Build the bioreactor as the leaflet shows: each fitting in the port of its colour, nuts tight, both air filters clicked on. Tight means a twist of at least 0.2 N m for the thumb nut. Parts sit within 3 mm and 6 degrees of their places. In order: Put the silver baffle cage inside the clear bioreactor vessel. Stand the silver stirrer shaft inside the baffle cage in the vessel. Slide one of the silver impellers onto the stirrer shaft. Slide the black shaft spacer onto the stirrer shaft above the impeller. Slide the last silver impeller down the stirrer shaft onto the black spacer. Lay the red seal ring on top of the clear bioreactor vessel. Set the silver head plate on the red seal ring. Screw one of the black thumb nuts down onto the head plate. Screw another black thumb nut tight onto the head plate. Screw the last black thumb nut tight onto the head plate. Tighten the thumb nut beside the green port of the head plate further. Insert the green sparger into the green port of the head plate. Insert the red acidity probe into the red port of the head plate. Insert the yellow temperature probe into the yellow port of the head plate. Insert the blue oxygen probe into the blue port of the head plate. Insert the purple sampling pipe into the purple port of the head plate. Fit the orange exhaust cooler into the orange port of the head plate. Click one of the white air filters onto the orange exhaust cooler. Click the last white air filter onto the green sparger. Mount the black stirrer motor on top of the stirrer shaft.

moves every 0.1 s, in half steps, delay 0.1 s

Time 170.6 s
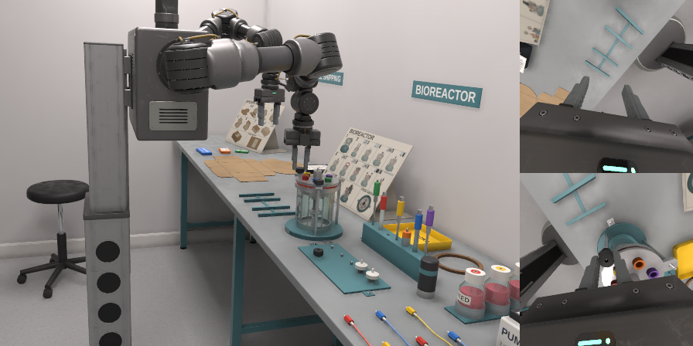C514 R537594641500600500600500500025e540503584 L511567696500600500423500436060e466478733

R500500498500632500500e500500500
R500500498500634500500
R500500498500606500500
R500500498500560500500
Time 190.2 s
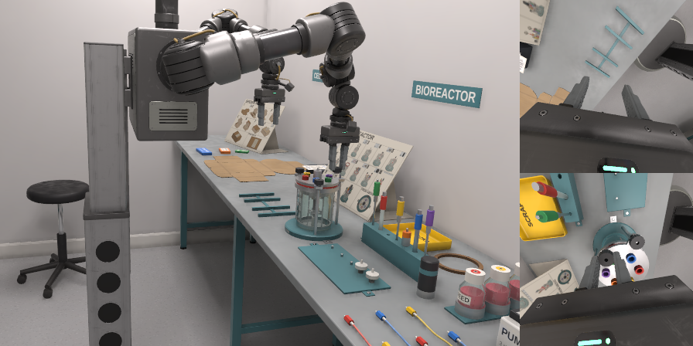C514 R563586615499600500414499449025e547487562 L511567696500600500423500436060e466479734

R523508565500414498500e472520569
R515512544500438498500e478518552
R511512529500456500500
R506512519502474500500
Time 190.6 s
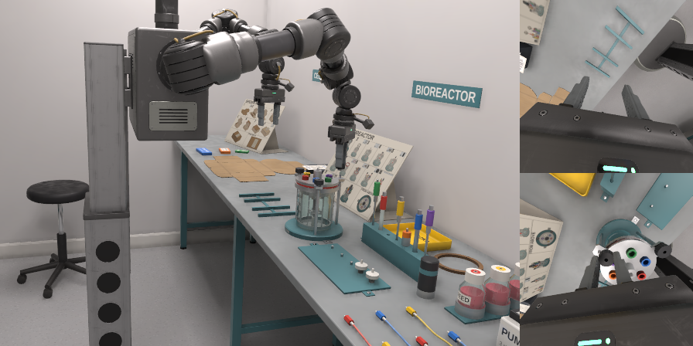C514 R568587628500600499457499410025e541490577 L511567697500600500423500436060e466479734

R505512511502486500500
R502508504500494500500
R500504500
hold
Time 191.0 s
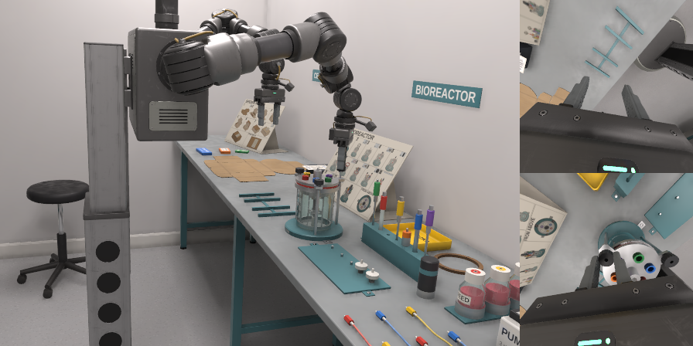C514 R569590631500600500470500405025e540492581 L511567696500600500423500436060e466479734

hold
hold
R500508500
R500518500
R500522500
